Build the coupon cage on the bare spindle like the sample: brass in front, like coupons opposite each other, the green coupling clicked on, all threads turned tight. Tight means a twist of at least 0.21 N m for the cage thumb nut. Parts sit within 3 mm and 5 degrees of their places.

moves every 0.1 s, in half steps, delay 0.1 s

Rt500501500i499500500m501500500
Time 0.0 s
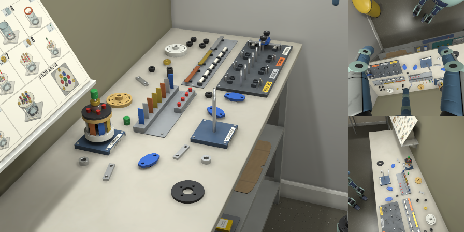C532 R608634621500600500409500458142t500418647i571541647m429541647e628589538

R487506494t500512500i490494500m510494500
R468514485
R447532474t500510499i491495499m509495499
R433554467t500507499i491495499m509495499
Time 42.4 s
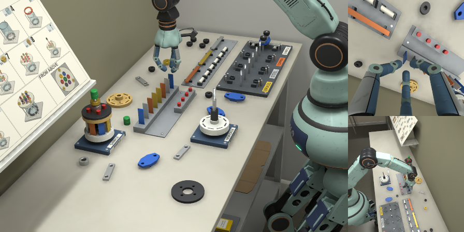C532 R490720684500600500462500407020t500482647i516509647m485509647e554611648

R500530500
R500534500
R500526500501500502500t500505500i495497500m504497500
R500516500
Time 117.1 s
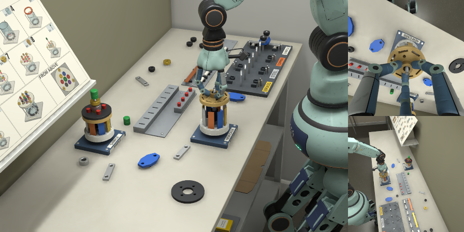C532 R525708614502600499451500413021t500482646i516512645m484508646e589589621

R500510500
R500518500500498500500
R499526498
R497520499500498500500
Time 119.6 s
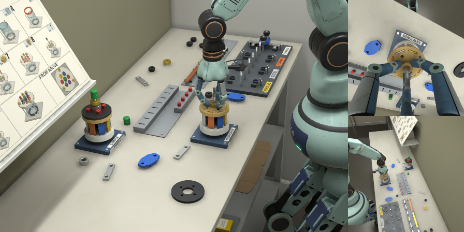C532 R524716614502600499451500413023t500481646i519510646m485511646e582591620

R500492500500502500500t500497500i502502500m497502500
R500472500500508500500
R498444501500514500500t500495500i504503500m495503500
R500416500500522500500t500483500i515509500m484508500
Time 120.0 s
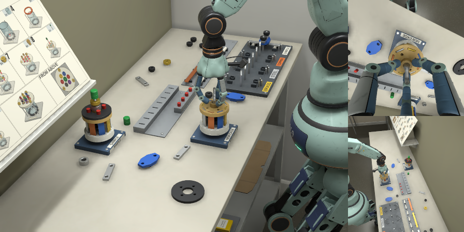C532 R524712614502600499448500415029t500478646i521511646m482513646e585590620

R498406494500528500500t500472500i524514500m474513500
R485430463502530499500t500468500i526516500m471515500
R471470428502530499500m480511500
R463512401500530500500m489506500
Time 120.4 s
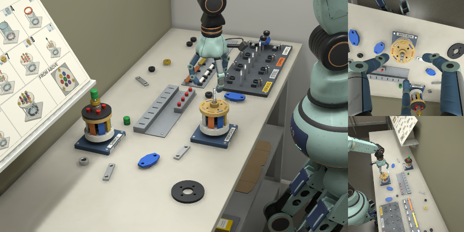C532 R522696608501600499431500427090t500446647i546526647m455526647e595587621

R461536393500532500500t500497500
R461550391500534500500i502501500
R463556390499536503500
R464560394499534503500
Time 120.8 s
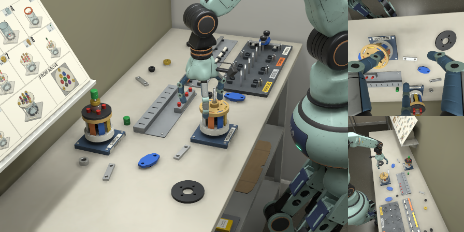C532 R514703585501600500416501446103t500440647i552530647m448530647e581592614

R465564396499534503500
R465566396499534503500
R467570397498534501500
R470570402498534501500
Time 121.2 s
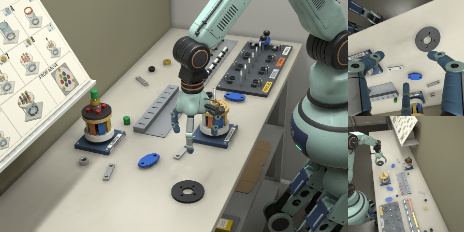C532 R506717563500600501405501470104t500440647i552530647m448530647e567601601

R475570411498530501500
R483562429498522501500
R490548452497514503500
R497526477
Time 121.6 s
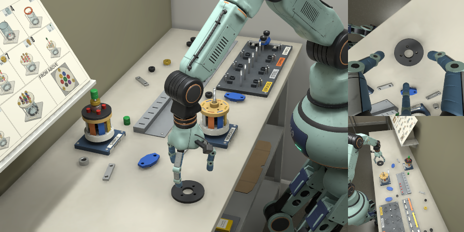C532 R501730546501600501401501489104t500440647i552530647m448530647e556614588

hold
R500502500
hold
hold
hold
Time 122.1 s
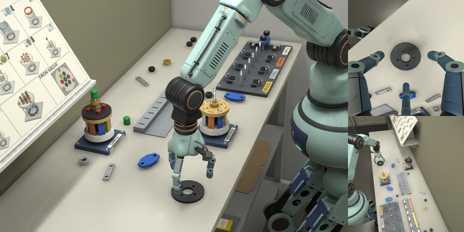C532 R501732544499600500400499491104t500440647i552530647m448530647e555616586

R501514502
R500528500
R500540500
R500544500
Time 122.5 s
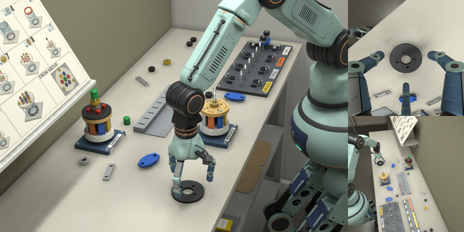C532 R501736544499600500400499491104t500440647i552530647m448530647e554618585

R501540502
R500528500500500500500
R500516500
hold
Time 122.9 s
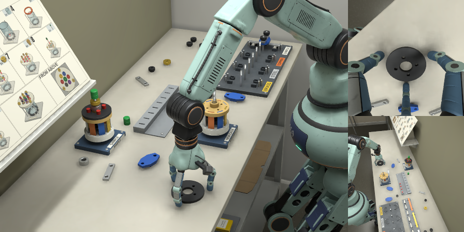C532 R501744544499600500400499491104t500440647i552530647m448530647e551622583

hold
Rt500506500i495498500m504497500
hold
Ri495498500m505498500
Ri495497500m505498500
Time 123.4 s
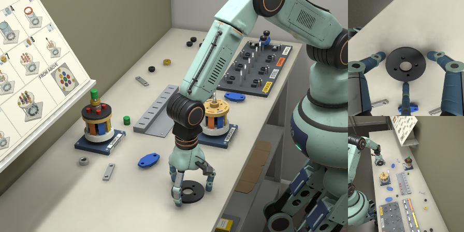C532 R501744544499600500400499491099t500444646i550529646m449529646e551622583

Ri495497500m505497500
Rt500497500m505497500
Ri495497500m505497500
Rm505497500
Ri495497500m505497500
Rm505497501
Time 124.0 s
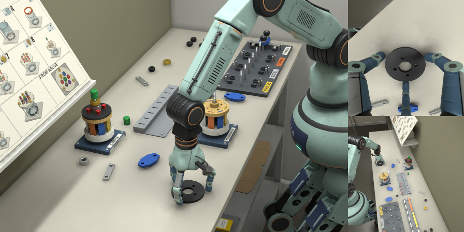C532 R501744544499600500400499491092t500442646i545526646m454526646e551622583

Rt500503500i498499500m502499500
Rt500507500i494497500m506497500
Rt500508500i492496500m508496500
Rt500507500i491495500m509495500
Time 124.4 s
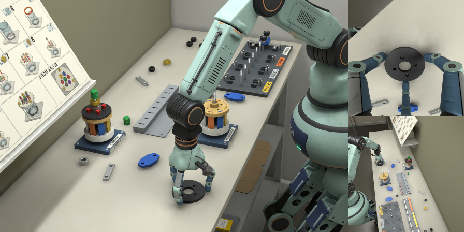C532 R501744544499600500400499491087t500446647i543525646m456525646e551622583

Rm509495500
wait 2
R500476500501504497500
R501446504501508497500
R510418526500514500500
R519408553500516500500
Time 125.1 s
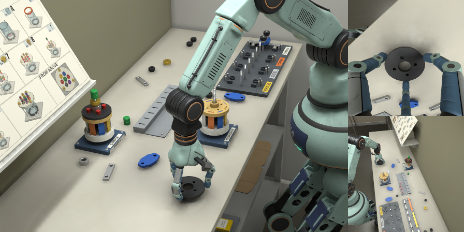C532 R501738544500600500400500494086t500446647i543525647m456525647e553619585

R526408576500518500500
R531414589499520498500
R534424596501520497500
R534428601502520499500
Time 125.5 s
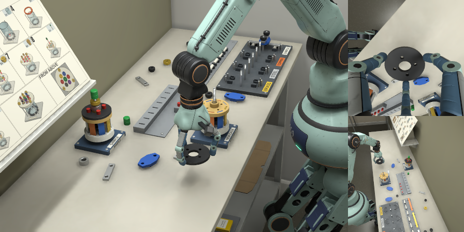C532 R507719559499600499400499507086t500446647i543525647m456525647e564604598

R534434603502520499500
R536438606501520497500
R537444608501518497500
R536450611502518499500
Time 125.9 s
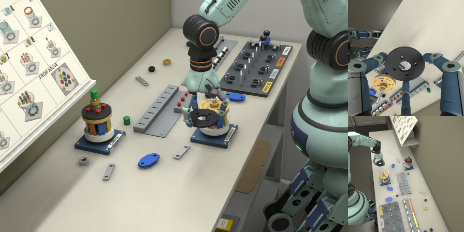C532 R514704581500600499402500522086t500446647i543525647m456525647e579593612

R536460613502514499500
R535474609
R526494587502502499500
R519508564
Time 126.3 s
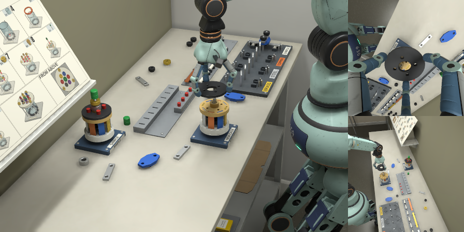C532 R522696605500600499405500531086t500446647i543525647m456525647e594587621

R509510533
R502504510
hold
R500500500502500499500
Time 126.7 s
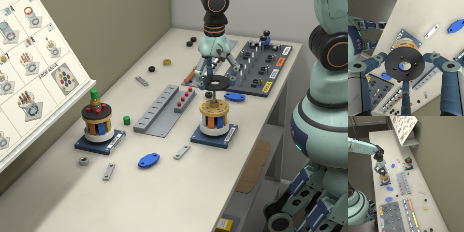C532 R525697613500600499405500531086t500446647i543525647m456525647e597587622

hold
hold
R498502501501502502500
R498508501501502504500
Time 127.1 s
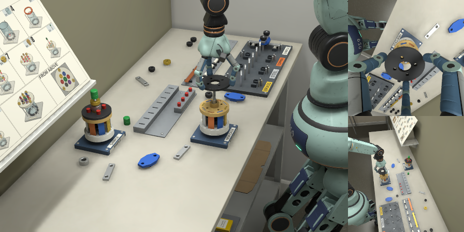C532 R525697613500600500405500531086t500446647i543525647m456525647e597587621

R498520501
R498532501
R498542501
R500548500
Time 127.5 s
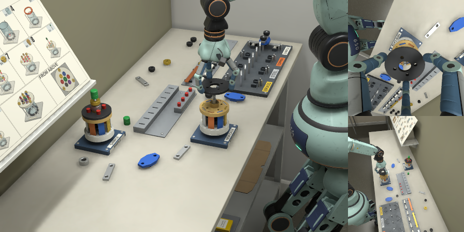C532 R524701613498600501405498532086t500446647i543525647m456525647e594587621

R500546500
R502536499
R502520499
hold
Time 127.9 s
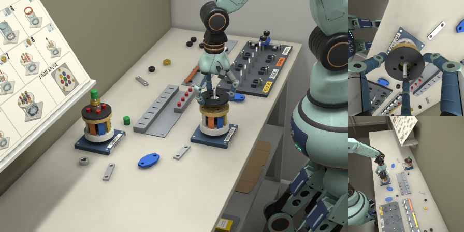C532 R524711613499600501405498532086t500446647i543525647m456525647e588589620

R500500500
hold
hold
R500504500
R500508500
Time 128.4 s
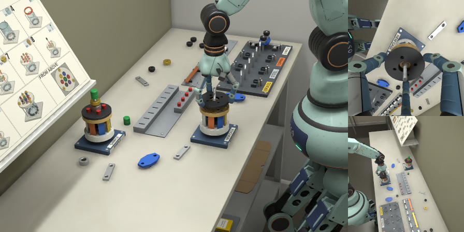C532 R524712613498600501405498532086t500446647i543525647m456525647e587589620

R500510500
R500510500
R500512500
R500512500
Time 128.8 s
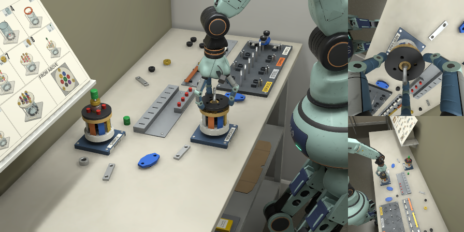C532 R524714613498600501405498532086t500446647i543525647m456525647e586590620

R500510500499500503500
R500508500
R500506500500500500500
Ri491497499m509496499
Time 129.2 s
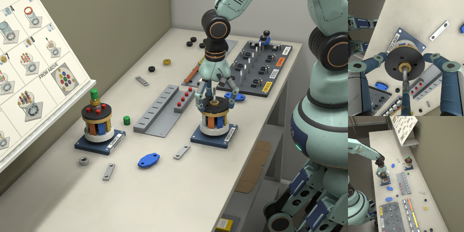C532 R524716613497600500405497532086t500446647i543525647m456525647e584590620

hold
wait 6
R501500502t500503500i496498500m504498500
R501498502t500501500i500500501m500500501
Rt500498500i502501500m498501500
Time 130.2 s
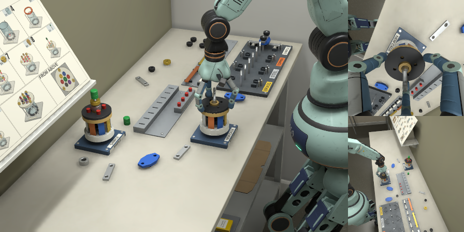C532 R524716613498600501405498532087t500446647i543525647m456525647e584590620

R500492500500502500500t500495500i503502500m497502500
R499472503500506500500m497502500
R498456512500512500500t500507500i495497500m505497500
R491462547500518500500t500514500i490494500m510494500
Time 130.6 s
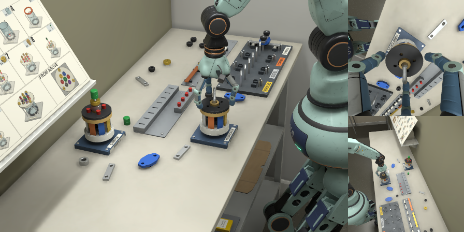C532 R524712614498600501406497535094t500442647i546527647m453527647e586589620

R480480585499522498500i490494500
R475502609499524498500t500512500i490494500m510494500
R473522616499526498500t500512500i489493500m511494500
R474534614502526499500t500512500i489493500m511494500
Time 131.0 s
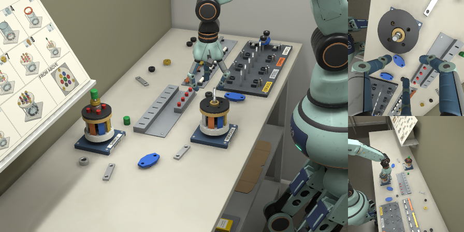C532 R520709633499600500414499551065t500459647i534520647m465520647e587589623

R474540614502526499500t500512500i489493500m511493500
R474546612502528499500t500513500i489493500m511493500
R471550611502528499500t500512500i494497500m510494500
R469554605502526499500t500506499i494497499m506497499
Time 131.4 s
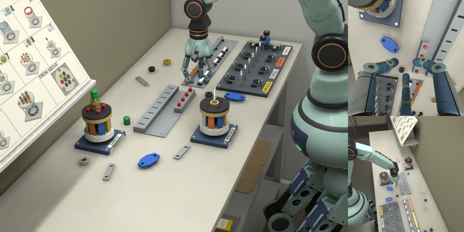C532 R514718657500600499426500567033t500475647i521512647m478512647e574594632

R471554594502522499500
R476550570502516499500t500504498i492495497m507496497
R481540544501508502500t500502500i498499499m503498499
R489522522t500504499i495497498m506497498
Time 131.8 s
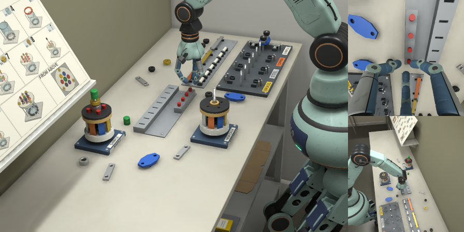C532 R509729675501600499436501577019t500481645i514508646m485509645e561604643

Rt500504499i496498498m504497498
R500500500502500499500t500499501i503501501m497502501
hold
hold
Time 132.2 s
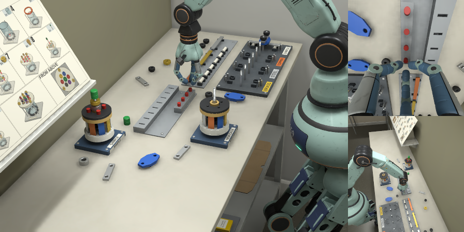C532 R508730677500600500437500577016t500483646i514508645m487508645e559606645

R499506498m498501501
R501510497
R501518497
R500526500
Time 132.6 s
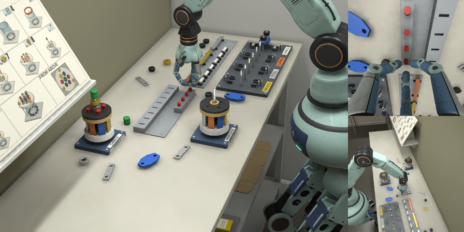C532 R508732677500600500437500577022t500481646i517509646m483510646e559606645

R500528500
R500524500t500505500i496499500m504498500
R500514500
R500506500t500505500i496498500m504498500
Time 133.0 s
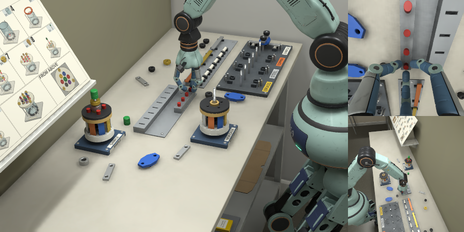C532 R508737677500600500437500577018t500484647i515509646m485509646e556609647

Rt500505500i497498500m504498500
Rt500505500i497498500m504498500
Rt500505500i496498500m504497500
Rt500501499i499499499m502499499
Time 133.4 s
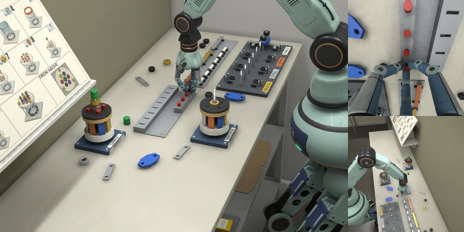C532 R508737676500600500437500577010t500489647i512507647m488507647e556609647

Rt500504497i495497496m506496496
Rt500508495i491494494m510494493
Rt500509495i490494494
hold
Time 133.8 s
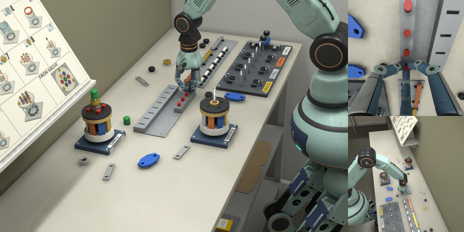C532 R508738677500600500437500577008t500489646i511506646m490506646e556609647

R500486500t500508496m509494495
R500460500500502500500
R504436488500506500500
R511420468500508500500
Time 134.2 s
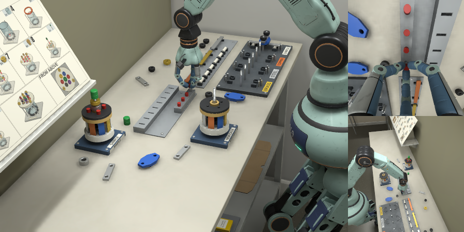C532 R508732676500600500438500578007t500490646i511506646m490506646e558607646

R518416443500508500500
R525418421500508500500
R530426408500508500500
R531432406499510498500
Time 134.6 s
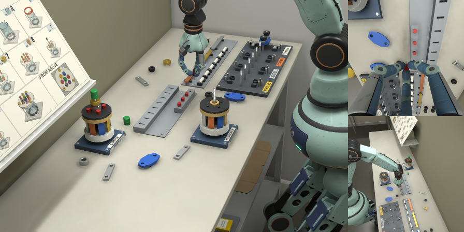C532 R512714663499600501442499582007t500490646i511506646m490506646e570597636

R532434403497510499500
R530436402497508499500
R531438399499508498500
R530440398499510498500
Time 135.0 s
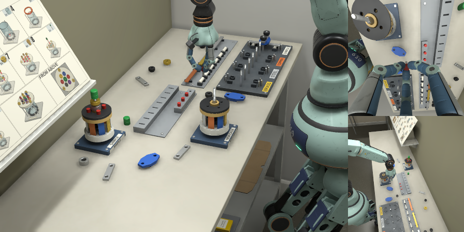C532 R519700641499600501448499586007t500490646i511506646m490506646e587589626

R529442396497510499500
R531448393497510499500
R526464397497508499500
R515490408497508499500
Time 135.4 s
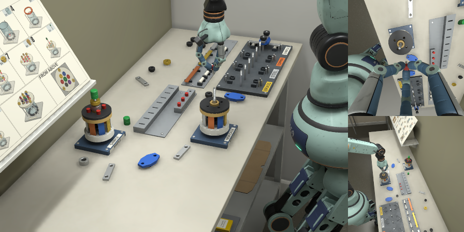C532 R526688619499600501455499589007t500490646i511506645m490506646e602586622

R507530432497506499500
R501578470
R500594494498502501500
R500578500
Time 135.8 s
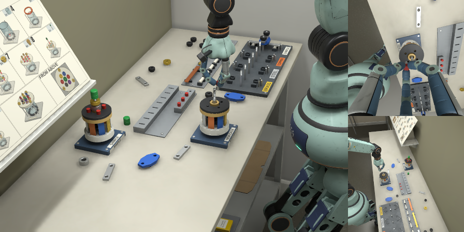C532 R527698608500600500458500591007t500490646i511506645m490506646e599586622

R502548499
R500520500500500500500
R500504500
hold
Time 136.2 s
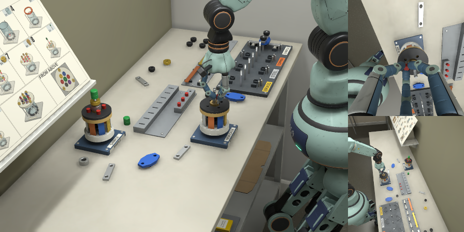C532 R527707608500600500458500591007t500490646i511506645m490506646e592588620

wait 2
R501504497
R501508497
R502508499
R500508500
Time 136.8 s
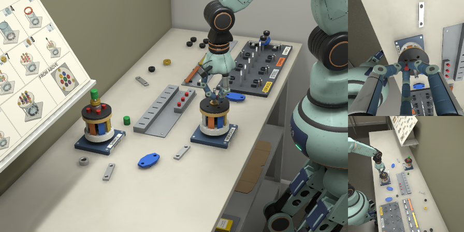C532 R528708607500600500458500591007t500490646i511506645m490506646e592588620

R500510500
R500510500
R500510500
R500510500
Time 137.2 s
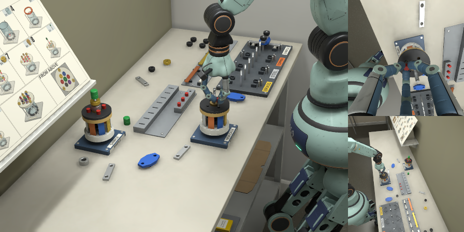C532 R528710607500600500458500591007t500490646i511506645m490506646e590588620

R500510500
R500510500
R500510500
R500508500
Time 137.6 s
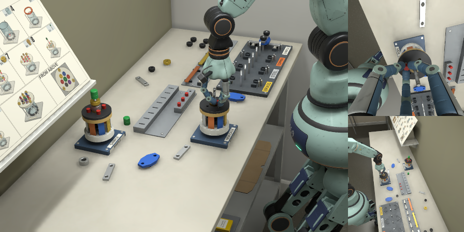C532 R528712607500600500458500591007t500490646i511506645m490506646e588589619

R500504500
hold
hold
Rt500504499i495498498m505497498
R500498500t500500499i499500500m501500500
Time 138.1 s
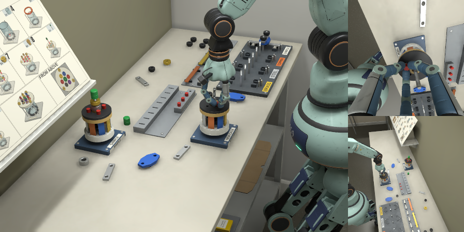C532 R528713607500600500458500591007t500490646i511506645m490506646e588589619

Rt500498500i502501500m498501500
R500494500t500496500i503502500m497502500
R500474500
R500450500t500498500i501500500m499500500
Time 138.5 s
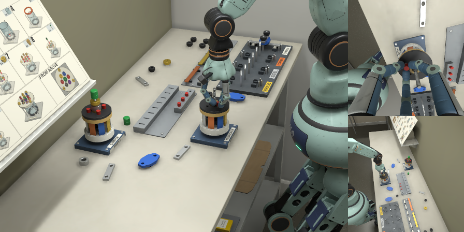C532 R528712607500600500458500591012t500487646i513508646m488508646e588589619

R500428500500498500500t500496500i502501500m497501500
R499416507499494498500
R488440535499488498500
R477478565500484500500i501501501
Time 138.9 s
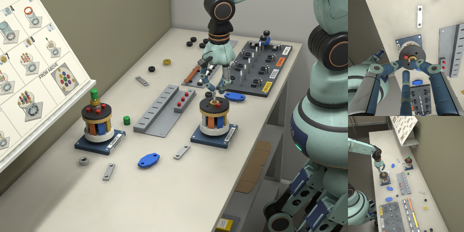C532 R528698608500600500456500590019t500482646i515509646m485509646e598587621

R469514585500480500500t500499500
R466540593502478499500
R467554595502478499500
R465558596503478501500
